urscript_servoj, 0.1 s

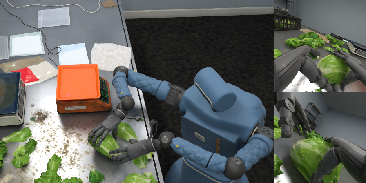R joints -34 97 71 133 45 -59 68, 630 -347 57, 50 2 -87, 87 -6 50, 96, tips 17 -31 111, 30 119 116, 6 117 118, -20 125 108. L joints 126 1 -88 84 61 -43 115, 632 -244 98, -8 -80 -59, -99 11 0, 96, tips 17 13 122, 29 -104 124, 6 -107 124, -18 -107 121. Torso joints 65. Camera 1542 451 1382, -63 -44 -64, -60 80 4
servoj([-0.5858, 1.6902, 1.2358, 2.3223, 0.7834, -1.0230, 1.1824]) # right
rq_move(0) # right
set_thumb([0.017, -0.031, 0.111]) # right
set_index([0.030, 0.119, 0.116]) # right
set_middle([0.006, 0.117, 0.118]) # right
set_ring([-0.020, 0.125, 0.108]) # right
servoj([2.2033, 0.0127, -1.5320, 1.4663, 1.0685, -0.7576, 1.9990]) # left
rq_move(0) # left
set_thumb([0.017, 0.013, 0.122]) # left
set_index([0.029, -0.104, 0.124]) # left
set_middle([0.006, -0.107, 0.124]) # left
set_ring([-0.018, -0.107, 0.121]) # left
set_torso([0.065])

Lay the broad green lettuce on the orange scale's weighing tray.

servoj([-0.5908, 1.6866, 1.2320, 2.3224, 0.7703, -1.0143, 1.1882]) # right
set_thumb([0.016, -0.023, 0.116]) # right
set_index([0.031, 0.110, 0.119]) # right
set_middle([0.005, 0.114, 0.119]) # right
servoj([2.2041, 0.0092, -1.5324, 1.4592, 1.0778, -0.7588, 1.9912]) # left
set_index([0.029, -0.106, 0.124]) # left
